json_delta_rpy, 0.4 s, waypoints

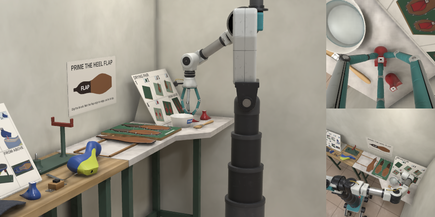R 315 -687 44, 0 -1 -100, -4 -100 1, 15, tips 0 -13 199, 13 8 199, -11 7 199. Base. Camera -24 1996 543, 18 -97 -17, -98 -18 -1

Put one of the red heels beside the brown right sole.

{"arm": {"position": {"x": 4.9, "y": 10.5, "z": 50.2}, "rotation": {"roll": 0.0, "pitch": 0.0, "yaw": -1.5}, "grip": 0.00, "thumb": {"thumb_x": 0.0, "thumb_y": 6.8, "thumb_z": -2.4}, "index": {"index_x": -9.1, "index_y": -6.6, "index_z": -3.2}, "middle": {"middle_x": 7.7, "middle_y": -4.5, "middle_z": -2.6}}, "base": {"forward": 0.0, "left": -0.2, "turn_left": 0.0}}
